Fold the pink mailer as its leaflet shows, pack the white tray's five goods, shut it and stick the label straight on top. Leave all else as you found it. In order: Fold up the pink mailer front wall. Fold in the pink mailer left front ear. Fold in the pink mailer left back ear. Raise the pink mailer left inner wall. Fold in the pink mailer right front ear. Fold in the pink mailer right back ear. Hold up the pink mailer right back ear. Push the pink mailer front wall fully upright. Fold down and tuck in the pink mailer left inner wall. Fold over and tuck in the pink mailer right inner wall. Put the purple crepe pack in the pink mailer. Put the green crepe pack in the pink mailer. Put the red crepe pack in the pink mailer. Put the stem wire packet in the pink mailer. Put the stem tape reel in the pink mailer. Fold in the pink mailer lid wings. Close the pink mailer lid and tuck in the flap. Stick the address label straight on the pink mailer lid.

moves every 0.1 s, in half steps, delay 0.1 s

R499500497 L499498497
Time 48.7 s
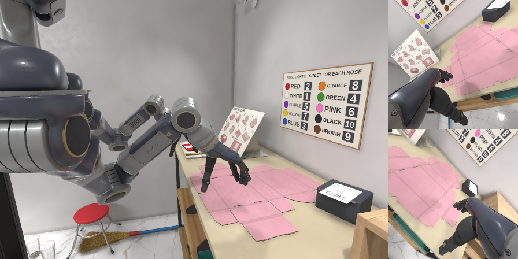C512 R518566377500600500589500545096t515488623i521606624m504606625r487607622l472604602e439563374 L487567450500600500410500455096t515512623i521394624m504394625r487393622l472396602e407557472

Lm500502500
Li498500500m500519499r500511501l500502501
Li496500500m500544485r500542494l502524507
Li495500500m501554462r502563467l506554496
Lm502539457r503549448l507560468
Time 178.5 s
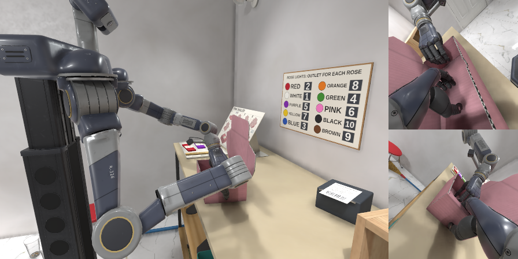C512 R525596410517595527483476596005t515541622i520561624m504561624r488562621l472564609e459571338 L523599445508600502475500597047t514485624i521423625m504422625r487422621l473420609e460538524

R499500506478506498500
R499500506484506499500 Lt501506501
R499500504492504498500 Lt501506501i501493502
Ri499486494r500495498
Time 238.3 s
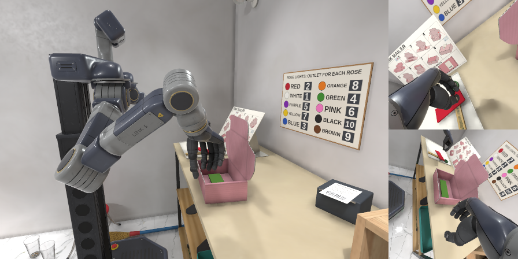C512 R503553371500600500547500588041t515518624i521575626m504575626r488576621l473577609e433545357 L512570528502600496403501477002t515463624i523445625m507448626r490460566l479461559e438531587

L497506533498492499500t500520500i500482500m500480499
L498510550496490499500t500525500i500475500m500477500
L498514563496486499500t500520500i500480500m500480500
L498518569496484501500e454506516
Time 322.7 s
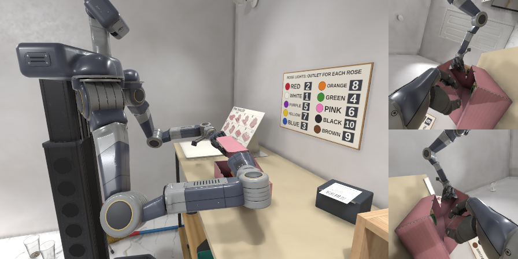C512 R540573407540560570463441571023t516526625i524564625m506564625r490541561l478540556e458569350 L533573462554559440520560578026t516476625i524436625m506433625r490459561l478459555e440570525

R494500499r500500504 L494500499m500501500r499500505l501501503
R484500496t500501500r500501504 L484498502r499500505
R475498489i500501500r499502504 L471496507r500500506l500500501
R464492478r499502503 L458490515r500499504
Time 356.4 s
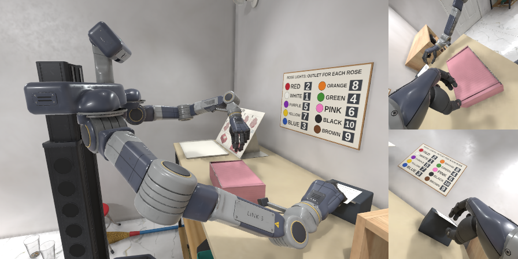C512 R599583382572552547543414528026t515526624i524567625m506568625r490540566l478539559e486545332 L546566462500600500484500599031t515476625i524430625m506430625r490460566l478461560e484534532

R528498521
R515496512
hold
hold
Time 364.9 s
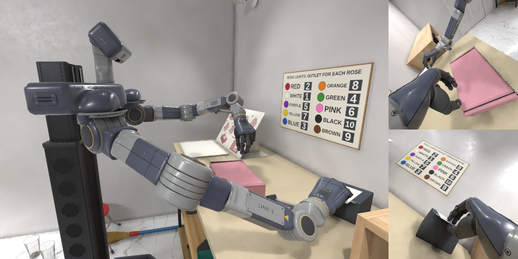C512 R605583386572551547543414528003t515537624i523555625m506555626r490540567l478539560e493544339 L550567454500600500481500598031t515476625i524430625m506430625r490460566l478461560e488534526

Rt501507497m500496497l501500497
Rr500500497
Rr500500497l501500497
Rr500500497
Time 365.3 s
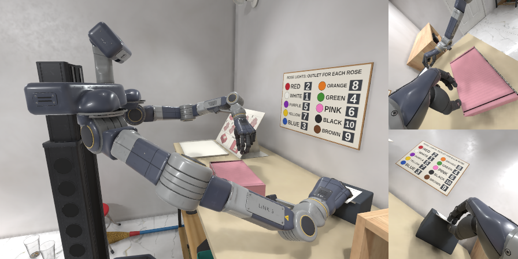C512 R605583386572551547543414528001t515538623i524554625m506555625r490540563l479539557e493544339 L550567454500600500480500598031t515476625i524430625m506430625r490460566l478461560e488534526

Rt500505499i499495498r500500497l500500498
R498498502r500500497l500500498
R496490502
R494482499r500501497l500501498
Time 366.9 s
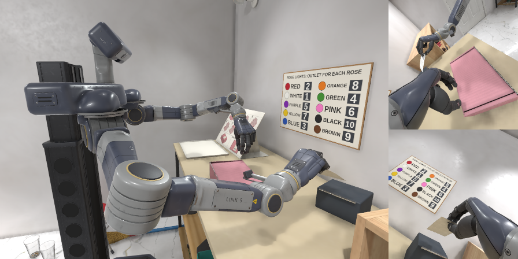C512 R589559386581539544535408519000t515539623i524550625m506553624r490542556l478542551e472545321 L550567454500600499481500598031t515476625i524430625m506430625r490460566l478461560e488534526

R395496534501520494500e409612518
R397496535500520496500e421584521
R397498535500520496500e436554517
R397502535498520496500e444536512
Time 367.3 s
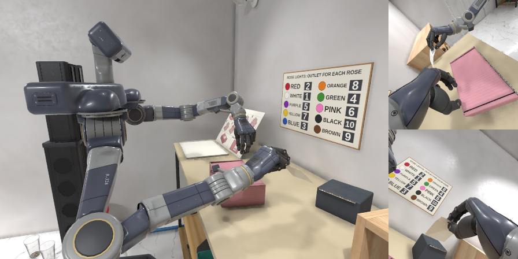C512 R564558392589535529534406511000t515539623i524550625m506553624r490542556l478542551e452569323 L550567454500600500481500598031t515476625i524430625m506430625r490460566l478461560e488534526

R397504535498520496500e450532516
R401506539500518496500e459534524
R412508550501516494500
R426512564499514492500
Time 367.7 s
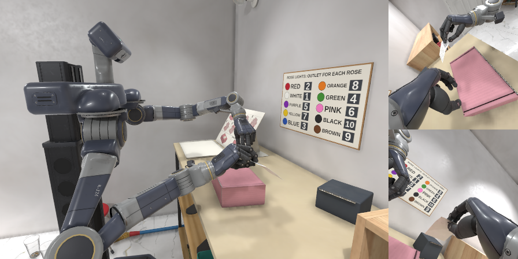C512 R543558399593532516532405505000t515539623i524550625m506553624r490542556l478542551e440577327 L550567454500600499481501598031t515476625i524430625m506430625r490460566l478461560e488534526

R451520579499508492500
R470524591501504492500
R481524593501502490500
R487522583499500490500
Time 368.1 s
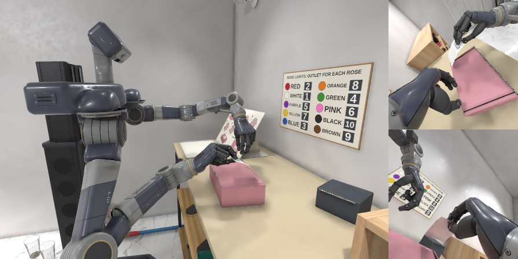C512 R532561412596527510527404502000t515539623i524550625m506553624r490542556l478542551e442589339 L550567454500600500480500598031t515476625i524430625m506430625r490460566l478461560e488534526

R491518563499498494500
R493510542500498496500
R496504520t502506498m500499500r500501500
hold
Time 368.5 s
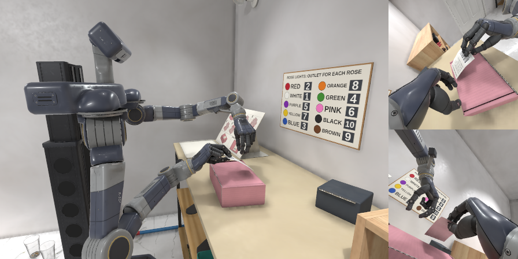C512 R530565429597521509521402502000t515539623i524550625m506553624r490542556l478542551e444596352 L550567454500600499481501598031t515476625i524430625m506430625r490460566l478461560e488534526

hold
hold
hold
hold
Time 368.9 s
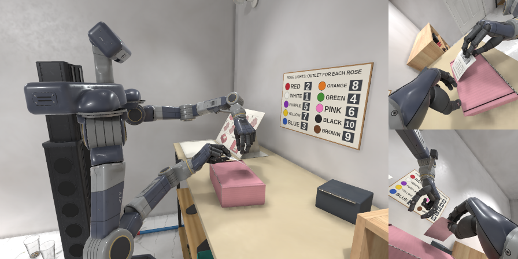C512 R530565429597521509521402502000t515540623i524550625m507553625r490543556l478542551e444596353 L550567454500600499481501598031t515476625i524430625m506430625r490460566l478461560e488534526

R498500498
hold
hold
R496508502508504501500
R496516504516508502500
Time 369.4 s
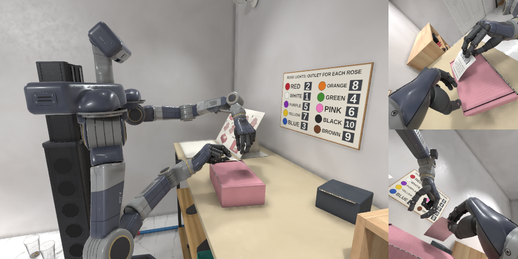C512 R530565429597521510521402502000t515540623i524550625m507553625r490543556l478542551e444596352 L550567454500600499480501598031t515476625i524430625m506430625r490460566l478461560e488534526

R496518504516508500500
R498516502514508500500
R498510502510504501500
hold
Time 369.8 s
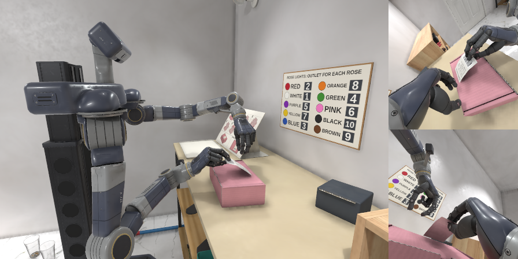C512 R529569430598521506521403490000t515540623i524550625m507553625r490543556l478542551e442599358 L550567454500600499480501598031t515476625i524430625m506430625r490460566l478461560e488534526

hold
hold
R496508498 L497506473
R496518496500502502500 L496514445e515498472
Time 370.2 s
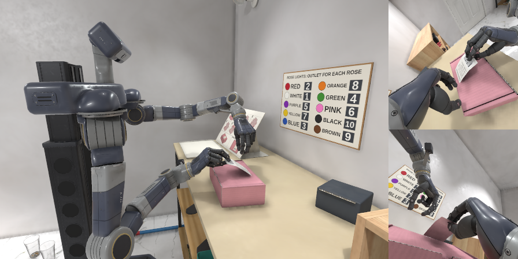C512 R529569430598521506522403488000t515540623i524550625m507553625r490543556l478542551e442599358 L550567454500600499480501598031t515476625i524430625m506430625r490460566l478461560e488534526

R493524495499502506500 L495520421
R490524497499500510500 L494522411500502500500
R490522497499500512500 L493520421
R492518499499500512500 L495518441
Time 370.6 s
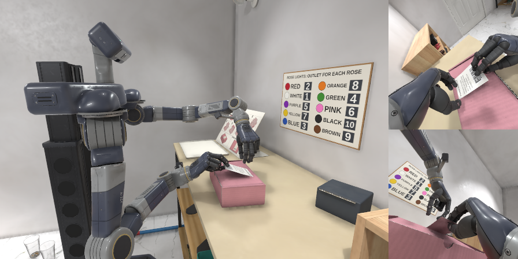C512 R528575429596526506527404488000t515540623i524550625m507553625r490543556l478542551e443598356 L549572437500600500482500598031t515476625i524430625m506430625r490460566l478461560e492534517

R494510501499500508500 L495522469
R496502502 L497530492e500510496
L496530502
L496528502
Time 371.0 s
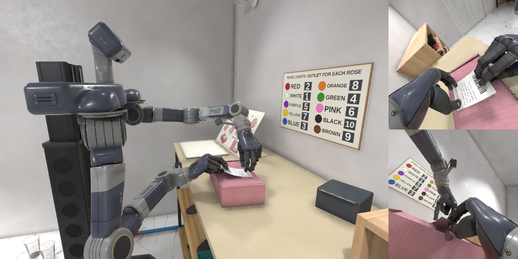C512 R527577429595531505531406489000t515540623i524550625m507553625r490543556l478542551e443598356 L549576431500600500481500598031t515476625i524430625m506430625r490460566l478461560e494537512

L496524500
L498518500
L498518502
hold
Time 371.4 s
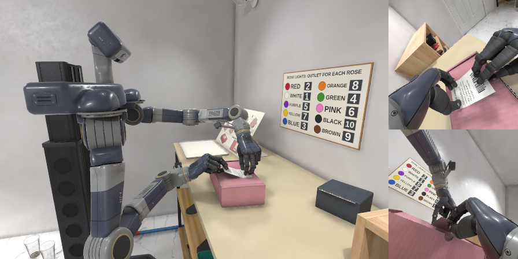C512 R527577429595531505531406489000t515540623i524550625m507553625r490543556l478542551e443598356 L548580431500600499481501598031t515477624i524430625m506430625r490460566l478461560e494538512

Lt500499500
L498518502500500500500
hold
Rt501504499 Lm500500501
Rt500501500i500499500m500499500
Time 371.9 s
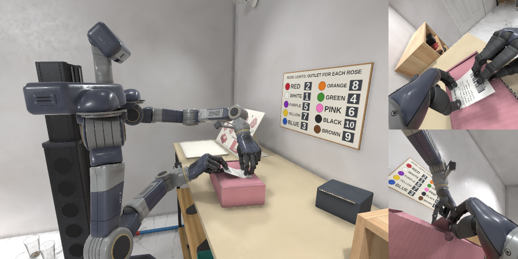C512 R527577429595531505531406489000t515540623i524550625m507553625r490543556l478542551e443598356 L548580431500600500481500598031t515477624i524430625m506430625r490460566l478461560e494538512

R500498500t500499500i500501500m500501500
R500498500t500498500i500502500m500502500 Lt501498500
Rt500497500i500504500m500504500
Rt500496500i500505500m500505500
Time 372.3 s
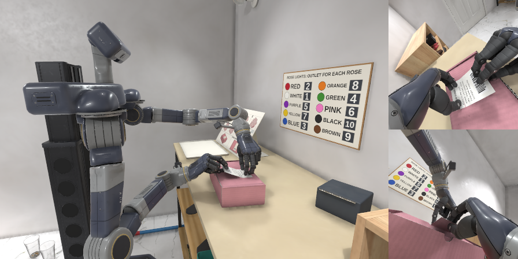C512 R527577429595531505531406489000t515538624i524551625m507554625r490543556l478542551e443598356 L548580431501600500481500598032t515477624i524430625m506430625r490460566l478461560e494538512

Rt500490500i500511500m500509500r500498503l500499504 Lm501500501
Rt501489500r500497504l500499503
Rt501489500i500507500r500499505l501498505
Rt501491501i500503501r500499503l500500503 Lt500497500m500499501
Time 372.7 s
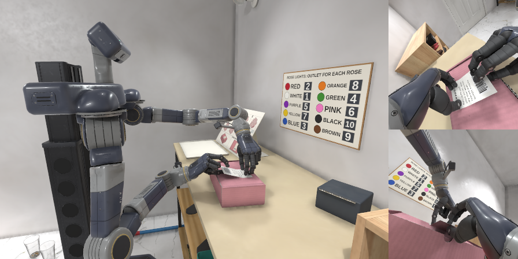C512 R527576429595531505531406489018t515530623i524562625m507564625r490541559l478541554e443598356 L548580431501600500481500598032t515477624i524430625m507431625r490460566l478461560e494538512

R498502502t500491501l500500503
R498502502t500491501r500500502l500500503
R498500502t500491501r500500502l500500502
R498498502r500500502
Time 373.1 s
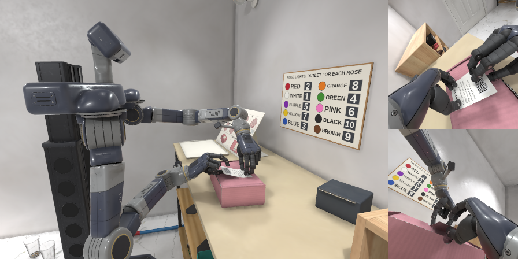C512 R527576429595531505531406489022t515528624i524564626m507564625r490540562l478540557e443598356 L548580431501600500481501598031t515477624i524430625m507431625r490460566l478461560e494539512

R498498502r500500502l501500501
R488498501t501495501r500500502 Lt500496499m499498501
R478500500r500500502l501499501e514492483
R470500501t501498500e520488480
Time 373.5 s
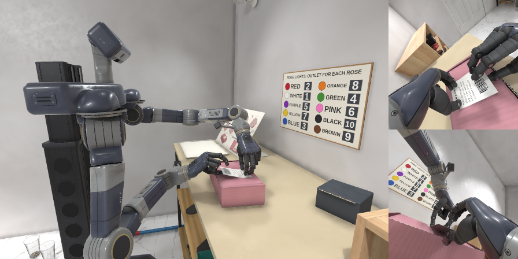C512 R527575429595531505531406489027t515523625i524564626m507564625r490540565l479540559e443598356 L548580431501600500481500598031t515477624i524430625m507431625r490460566l478461560e494539512

R464500500t499499500e520488480 Lt499496500
R462498500t499499500e520488482 Lm500500501
R470500497t499499500e518490486 Lt498494499i500502500m500503500r500500498l501499498
R486500498t499505500e511494493 Lt498493499i499504500m500504499r500500497
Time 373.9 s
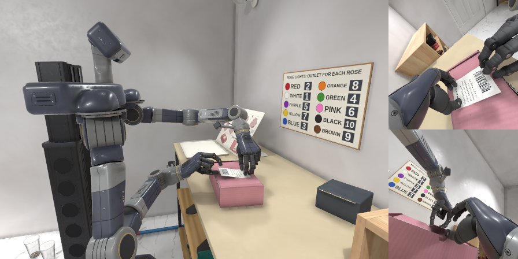C512 R519575428595531506531406489027t515522625i524564626m507564625r490540566l479539560e447596352 L548580431501600499481501598029t517475624i524430625m506430625r490460566l478461560e494539512

R498502500500500502500t500506499 Lr500500497l501500497
Lt498495499i500502500m500501500r500500497l500500498
Rt500503500 Lt498497500i500501500r500500497l500500498
Rt500501500 Lt498499500m500498501r500500497l500500498
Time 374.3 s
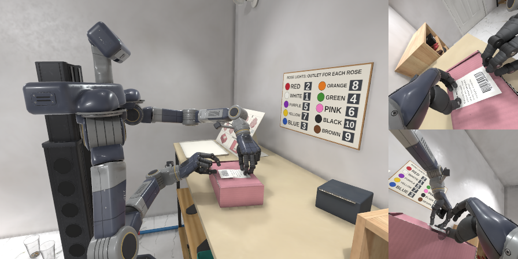C512 R519575428595531506532406489021t515528624i524564626m507564625r490540566l479539560e448595351 L548580431500600499481501598025t517473624i523432625m506434624r490460562l479460556e494539512

Lt498500500i500499500r500499498l500499499
Lm500498500r500499500
R502500502 Lt498501500r500500502l500500501
Ll500501502
R500500500 Lr500500502
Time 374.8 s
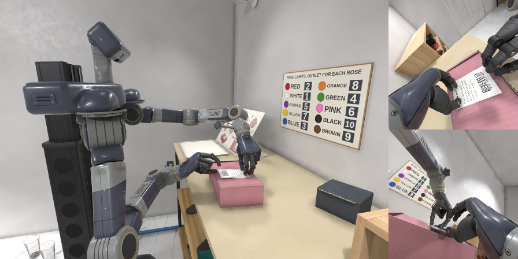C512 R519575428595531506532406489021t515529624i524564626m507564625r490540566l479539560e448595351 L548580431500600499481501598026t517473624i524432625m506432624r490459561l479460555e494539512

hold
hold
R487486490e516490486 L498498500t498500501
R474472479498498500500e532474465 L490482499500502500500
R475460453492490503500e539440422 L466476494t499500500
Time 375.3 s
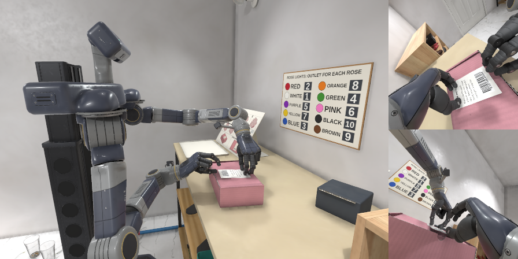C512 R518574427595531505532406489021t515529624i524564626m507564625r490540566l479539560e450594350 L548580431500600500481500598026t516473624i523432625m506432624r490459563l478461557e494538512

R480458425485482506500e527400382 L442482493t500503500i500499500m500498501r500500502l501501502
R489462416485482506500e508378376 L450500496
R499468421487486507500e498364393 L470516499l500500502
R509472422491488505500e468358406 L486522500r500500502
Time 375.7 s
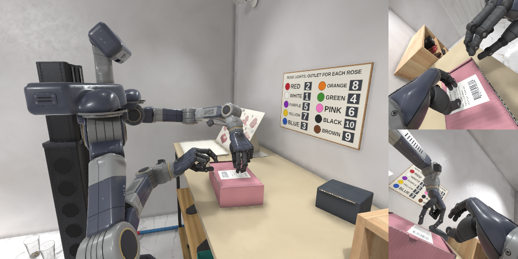C512 R514566414593535513536407500021t515529624i524564626m507564625r490540566l479539560e455575328 L540577429501600499482501598030t515476624i524431625m506430625r491459564l479461558e492538517

R520472414493488505500e431344418 L492520501
R525470402497490506500e414328438 L494518501
R527470402497492506500e419328467 L496516502e498510500
R528474409497492506500e430350492 L496512502m501500500e502506496
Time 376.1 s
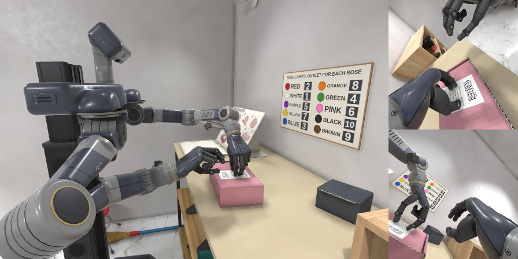C512 R518561398590540518539408508021t515529624i524564626m507564625r490540566l479539560e443540310 L538580429501600499482501598031t515477624i524431625m506430625r491459566l478461559e491540518

R522480430500494504500e451394507 L496498502e502496498
R515486453500496502500 L490482501
R506492479 L466476498
R499496494500500500500 L446482498500500500500
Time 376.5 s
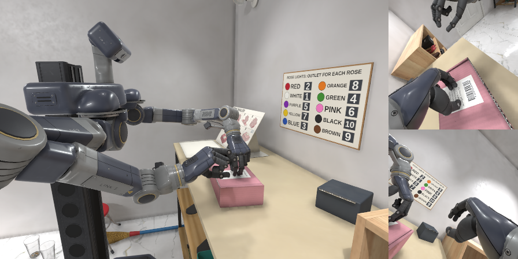C512 R523556379587544523542410512021t515529624i524564626m507564625r490540566l479539560e432515311 L537579429500600500482500598031t515477624i524431625m507430625r491459566l478461559e491538518

L452504499
L472522501
L488526501
L496520502e498504504
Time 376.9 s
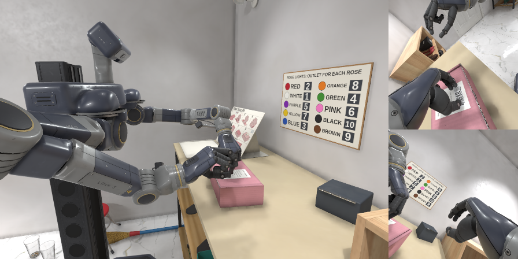C512 R523556378587544523542410512021t515529624i524564626m507564625r490540566l479539560e431514311 L528579428500600500482500598031t515477624i524431625m507430625r491459566l478461559e490539522

L498514502t500499500
hold
hold
Lm499499501
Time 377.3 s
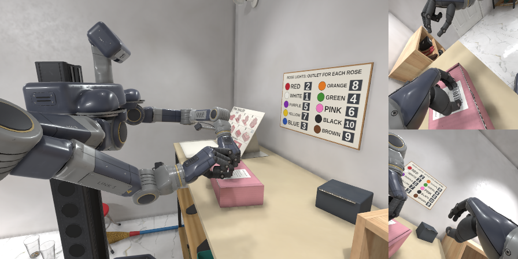C512 R523556379587544523542410512021t515529624i524564626m507564625r490540566l479539560e431514311 L528581428500600500482500598031t515477624i524431625m507431625r491459566l478461559e489539522

hold
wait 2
Rt500496500i500504500m500504500 L500492504t501504501i500494500m500493501
Rt500488500i500513500m500513500 L499466506t501510501i500489500m500485501
R498496502t500485500i500515500m500515500 L494436515496496500500
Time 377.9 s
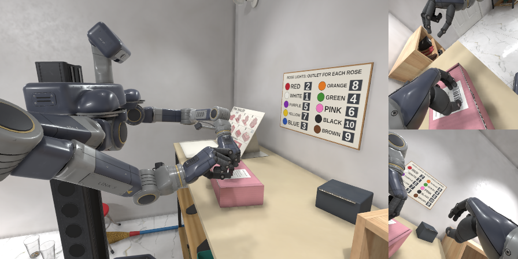C512 R524556378587544523542410512025t515526624i524567626m507567625r490540566l479539560e431515311 L528579429500600500482500598037t515479625i524427625m506426626r491459566l478461559e490539522

Rt500489500 L484422534494492497500t500506500m500495500e484468536
L472434569492484495500m500501499e457478574
L464454603489474495500e428498601
R498498502 L462466619487470494500e407514606
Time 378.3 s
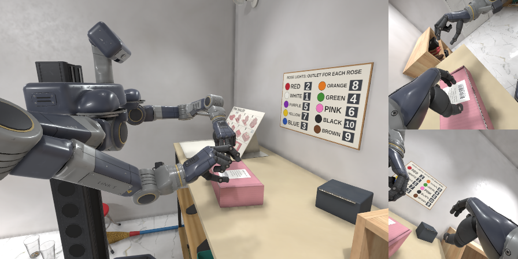C512 R524556378587544523542410512051t515514624i524580626m507580625r490540566l479539560e431514311 L524565439503600496473505596052t515487625i524420625m506419625r491459566l478461559e485534531

L460470620485470494500e390520600
L459470616485470494500e382524585
R498498500 L459468614487470494500e375528570
R498498500 L462472608489472495500e380530551
